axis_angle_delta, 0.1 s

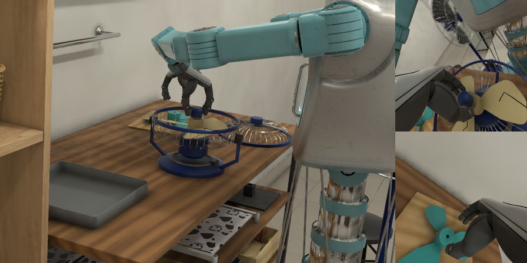R 644 -447 98, 0 0 -100, 94 -35 0, 60, tips 15 9 124, 21 84 126, 4 84 125. L 448 -61 171, 0 0 -100, 62 79 0, 40, tips 15 -19 124, 21 -74 126, 4 -74 125. Base. Camera -67 1688 642, 27 -92 -28, -95 -30 9

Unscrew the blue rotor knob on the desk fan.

right position: 0.0 0.0 0.0; gripper: 6.0; thumb: 0.0 0.0 0.0; index: 0.0 0.0 0.0; middle: 0.0 -0.1 0.0
left rotation: 0.00 0.00 -1.00 22.5; gripper: 4.0; thumb: 0.0 0.0 0.0; index: 0.0 0.0 0.0; middle: 0.0 0.0 0.0
